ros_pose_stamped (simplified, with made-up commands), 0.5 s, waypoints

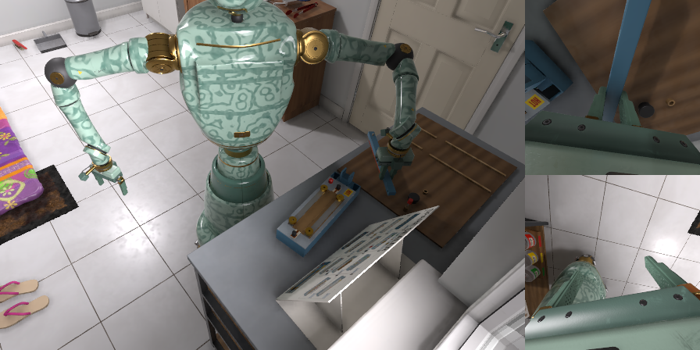R 102 -523 682, 0 0 -100, -56 -83 0, 110. L 363 485 879, 0 1 -100, 14 99 1, 24. Base. Camera 1132 -119 1798, -67 14 -73, 17 99 3
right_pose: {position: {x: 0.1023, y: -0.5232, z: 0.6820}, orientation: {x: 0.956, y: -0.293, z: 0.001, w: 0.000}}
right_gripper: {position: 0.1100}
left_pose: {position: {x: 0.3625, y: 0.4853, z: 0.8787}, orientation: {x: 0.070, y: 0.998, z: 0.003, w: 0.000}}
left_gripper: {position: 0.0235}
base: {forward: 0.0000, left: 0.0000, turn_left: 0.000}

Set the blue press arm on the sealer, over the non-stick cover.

right_pose: {position: {x: 0.1023, y: -0.5229, z: 0.6824}, orientation: {x: 0.956, y: -0.293, z: 0.002, w: 0.000}}
left_pose: {position: {x: 0.3620, y: 0.4857, z: 0.8792}, orientation: {x: 0.070, y: 0.998, z: 0.003, w: -0.003}}
left_gripper: {position: 0.0000}
base: {forward: 0.0427, left: -0.0589, turn_left: 0.132}
